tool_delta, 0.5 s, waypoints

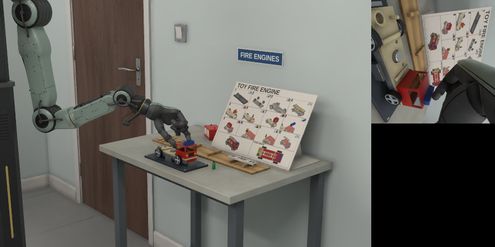R -23 536 1925, 51 64 -58, 76 -3 65, 33, tips 19 21 149, 19 93 150, 8 52 89, -13 48 79. Base. Camera 648, 0 24 97, 100 0 0

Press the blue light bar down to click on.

R514498507501502498499t500500500i502499500m500500500r500500500 B500500500
